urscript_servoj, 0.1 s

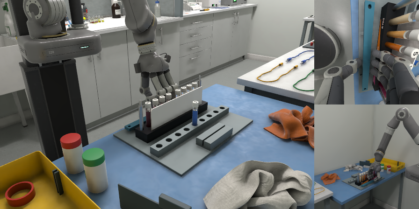R joints -40 30 -10 128 -4 9 21, 482 218 57, 25 4 -97, 95 17 26, 27, tips 0 -26 176, 30 24 178, 0 24 178, -30 24 178. Torso joints 775. Camera 1157 -250 435, -75 51 -42, 57 82 -2
servoj([-0.6913, 0.5321, -0.1783, 2.2422, -0.0700, 0.1550, 0.3602])
rq_move(209)
set_thumb([0.000, -0.026, 0.176])
set_index([0.030, 0.024, 0.178])
set_middle([0.000, 0.024, 0.178])
set_ring([-0.030, 0.024, 0.178])
set_torso([0.775])

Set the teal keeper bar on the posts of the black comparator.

servoj([-0.6804, 0.5720, -0.1693, 2.2305, -0.0587, 0.1217, 0.3673])
set_thumb([0.000, -0.026, 0.175])
